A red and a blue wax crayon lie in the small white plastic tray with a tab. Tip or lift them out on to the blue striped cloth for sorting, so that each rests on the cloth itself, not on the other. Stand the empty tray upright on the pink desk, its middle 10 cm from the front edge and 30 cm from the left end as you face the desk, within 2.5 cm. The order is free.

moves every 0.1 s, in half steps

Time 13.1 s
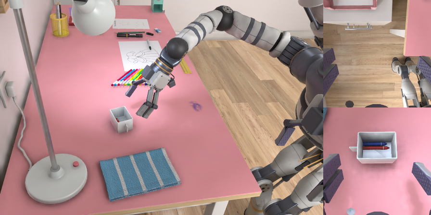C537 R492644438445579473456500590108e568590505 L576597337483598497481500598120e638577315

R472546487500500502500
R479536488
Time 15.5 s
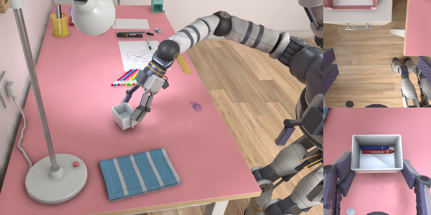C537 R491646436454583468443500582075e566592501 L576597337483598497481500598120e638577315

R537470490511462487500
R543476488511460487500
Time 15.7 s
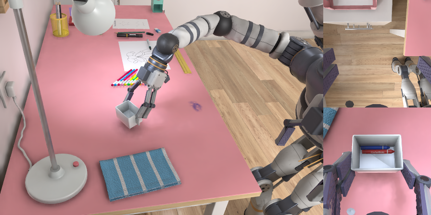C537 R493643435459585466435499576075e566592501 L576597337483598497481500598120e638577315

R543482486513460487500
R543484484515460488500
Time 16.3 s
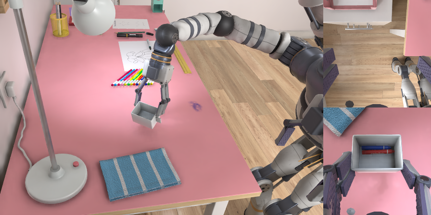C537 R505639431482593467411500546075e566590494 L576597337483598497481500598120e638577315

R536492482517460492500
R536494482517462494500
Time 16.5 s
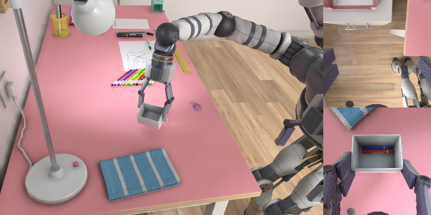C537 R510637429490595471405500531075e566589490 L576597337483598497481500598120e638577315

R532494483517462494500
R530494483518462496500e501500456
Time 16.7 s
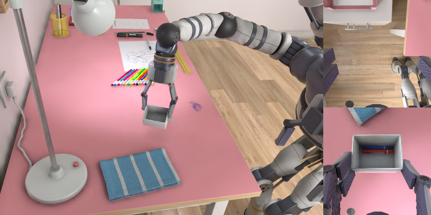C537 R513637428495597476402500519075e566589487 L576597337483598497481500598120e638577315

R528494481518460498500
R526496481518462500500
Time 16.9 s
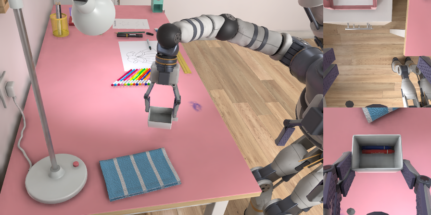C537 R516636426499598481400500506075e566589482 L576597337483598497481500598120e637577315

R524496481518462500500
R522496482518462500500
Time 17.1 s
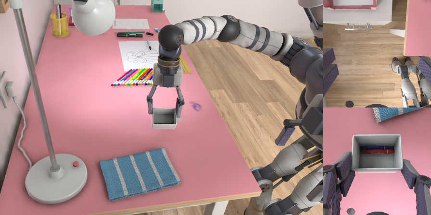C537 R518636424501599487400500494075e566588478 L576597337483598497481500598120e637577316

R518498480516460502500
R516498478517460504500
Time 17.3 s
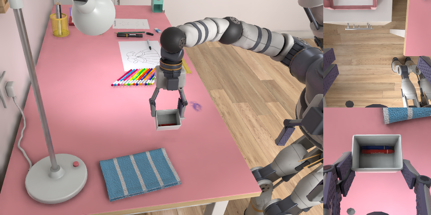C537 R520635423502600492402500480075e567588473 L576597337483598497481500598120e637577316

R514498476517462506500
R510498477517462506500
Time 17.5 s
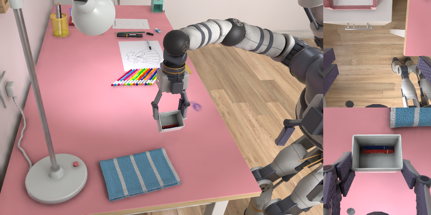C537 R521635421501600497404500471075e568587469 L576597337483598497481500598120e637577316

R507500475517462506500
R507502473517462508500
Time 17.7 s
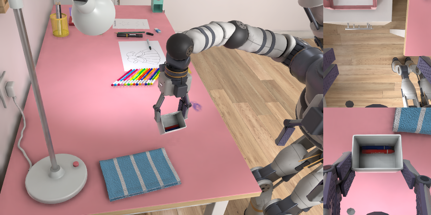C537 R522635419499600502409500459075e570587464 L576597337483598497481500598120e637577316

R507500471515462510500
R505500473513462511500
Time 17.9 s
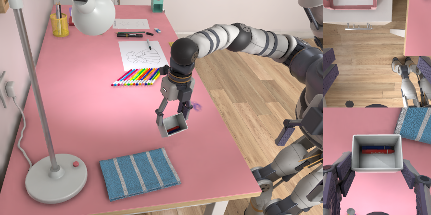C537 R523635416495599509417500445075e571587460 L576597337483598497481500598120e637577316

R505500471513462511500
R503500472513462511500
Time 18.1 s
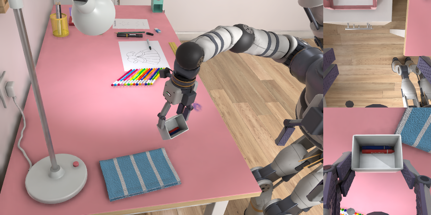C537 R523635413490599512424500435075e573587457 L576597337483598497481500598120e637577316

R503500470511460513500
R499502468509460513500e507500487
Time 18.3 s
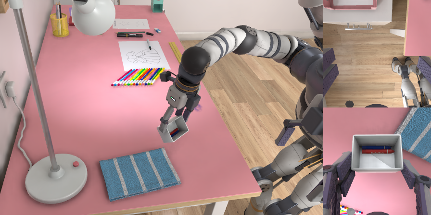C537 R523635411486598514431501428075e574586455 L576597337483598497481500598120e637577316

R497504466510462515500e504504483
R494506464510462515500
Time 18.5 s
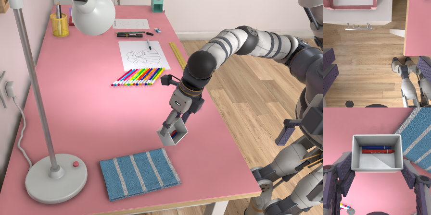C537 R523636407479597515443500418075e574587453 L576597337483598497481500598120e637577316

R492506463510460517500
R490506463508460515500
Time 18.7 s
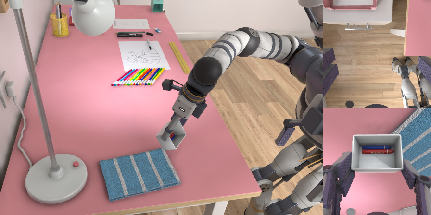C537 R523636404471595515454500411075e575587452 L576597337483598497481500598120e637577315

R490506463506462516500
R490506461504462518500
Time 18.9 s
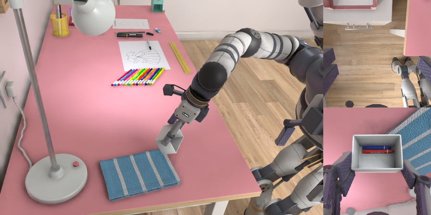C537 R522637400465593513466501406075e576587451 L576597337483598497481500598120e637577315

R490506459502462518500
R490508457502460518500
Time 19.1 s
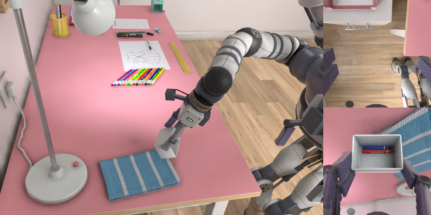C537 R521638396458590509478500402075e576587451 L576597337483598497481500598120e638577315

R490510459502460516500
R490510461500460518500
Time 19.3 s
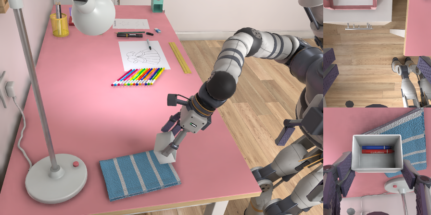C537 R520638393454588506488500401075e576587451 L576597337483598497481500598120e638577315

R490508463498462516500e490502515
R491508467498464516500e488504519
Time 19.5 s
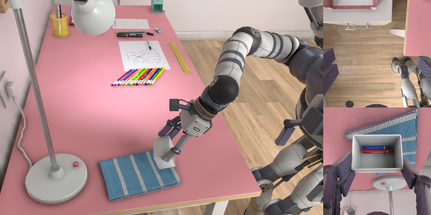C537 R519639389447585498504500400075e575586452 L576597337483598497481500598120e638577315

R493508471497468514500e488506519
R496504482497478510500e491498515
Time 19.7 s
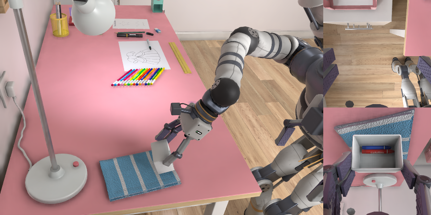C537 R518640386444582492515500401075e574587454 L576597337483598497481500598120e637577315

Re495498509
hold
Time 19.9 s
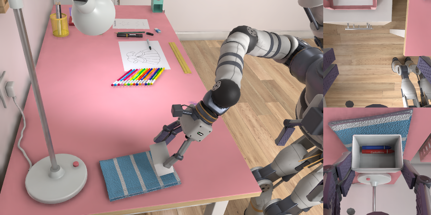C537 R518640385442581488520500402075e574587455 L576597337483598497481500598120e637577316

R500500500
hold
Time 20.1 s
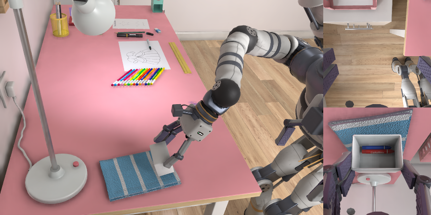C537 R518640385442581488520500402075e574587455 L576597337483598497481500598120e637577316

R494504501501500508500
R486510499498500520500
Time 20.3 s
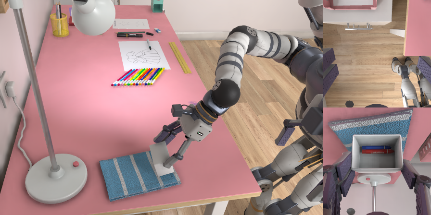C537 R518641385442580488519500402075e574587455 L576597337483598497481500598120e637577316

R478514496495500531500
R473516495493500533500
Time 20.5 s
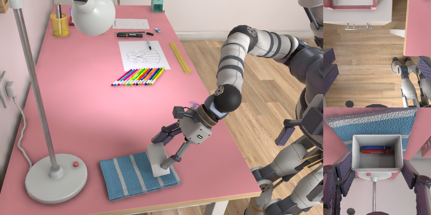C537 R516642385434574487519501402075e574586455 L576597337483598497481500598120e637577316

R469514493493500529500
R463510492495500525500
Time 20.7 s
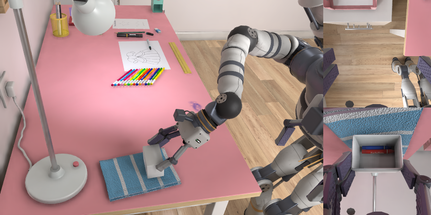C537 R513643384427567486519500402075e574587454 L576597337483598497481500598120e637577316

R459508492496500521500
R455504491498498518500e499526490
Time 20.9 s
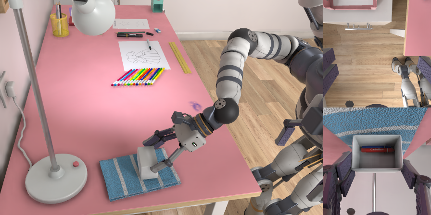C537 R509644383423562485519500402075e574589453 L576597337483598497481500598120e637577316

R453500491498500516500e499532486
R451500491497500514500
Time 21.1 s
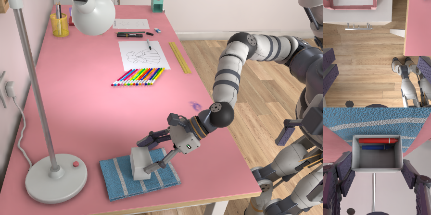C537 R505644382420558484520501402075e574592452 L576597337483598497481500598120e637577316

R451500491497500514500
R451498491495500515500
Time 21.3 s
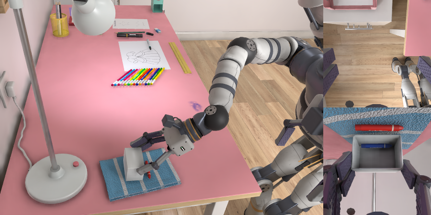C537 R500644381417554484519501402075e574595450 L576597337483598497481500598120e637577316

R455500491495500515500
R459500492496500517500
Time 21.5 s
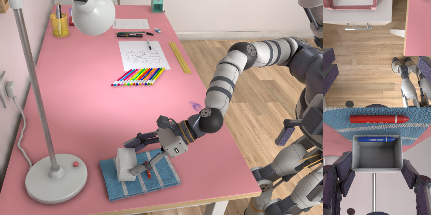C537 R495644381415550484519500402075e575598448 L576597337483598497481500598120e637577316

R469500493496500519500
R479500496496500519500
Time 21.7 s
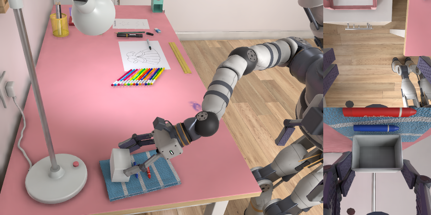C537 R492645380413545483519500402075e575601446 L576597337483598497481500598120e637577316

R488500497497500514500
hold
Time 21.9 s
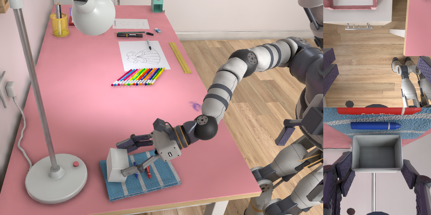C537 R491645379410540482519500402075e576602445 L576597337483598497481500598120e637577316

hold
hold
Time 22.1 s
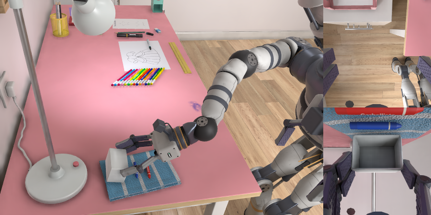C537 R491645379410539482519500402075e576603445 L576597337483598497481500598120e637577316

R505486508503504490500
R511474513504510478500
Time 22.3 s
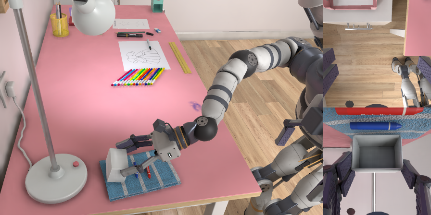C537 R491644380410541483519500402075e576602445 L576597337483598497481500598120e637577316

R521468526504514465500
R532474537504516461500
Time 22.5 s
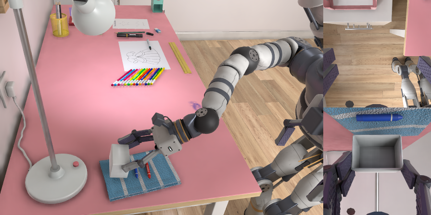C537 R493641382414550487514500401075e576599445 L576597337483598497481500598120e637577316

R539478548504518459500
R546480554504518459500e489464529
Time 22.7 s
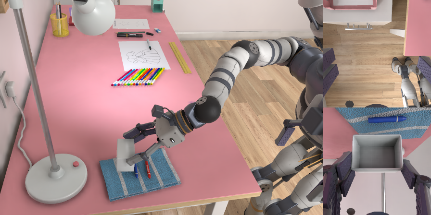C537 R496639386421560492509499400075e576594448 L576597337483598497481500598120e637577316

R548482557504518457500
R548484559502518458500
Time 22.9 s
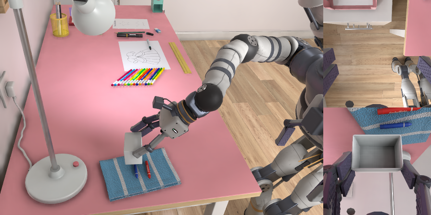C537 R500637391429570497503500400075e574591451 L576597337483598497481500598120e637577315

R548486557500518458500
R550488559500518458500
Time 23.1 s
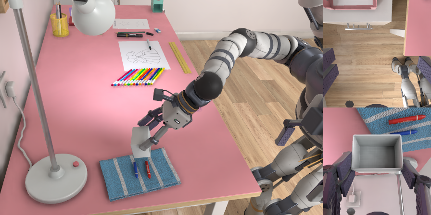C537 R504636395436577500499499400075e573588455 L576597337483598497481500598120e637577315

R550492559500516458500
R550494559498516458500
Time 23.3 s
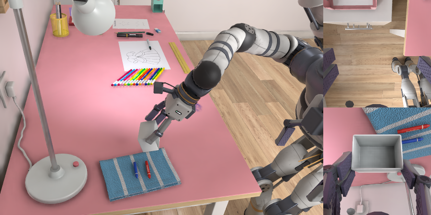C537 R509634402449586503492499400075e573586459 L576597337483598497481500598120e637577315

R550496557496518458500
R550498557496518458500
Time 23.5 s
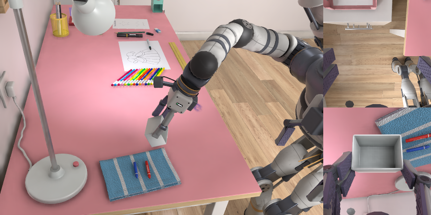C537 R514634407461592504487499401075e571584463 L576597337483598497481500598120e637577315

R550500557494518458500e485502546
R550502557494518458500e483510548
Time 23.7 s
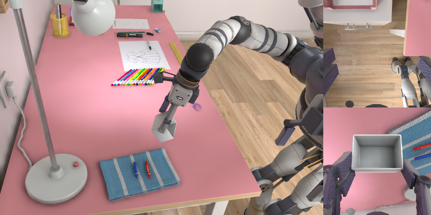C537 R519634413473596504481499402075e570584467 L576597337483598497481500598120e637577315

R548504557492518459500e483512552
R548508555492518459500
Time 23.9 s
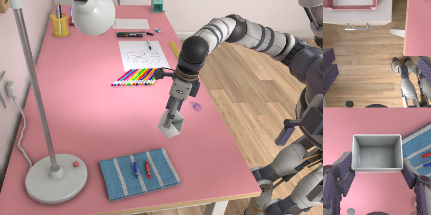C537 R523634418486599503475499403075e568585472 L576597337483598497481500598120e638577315

R548510555490516459500
R548510553488516459500
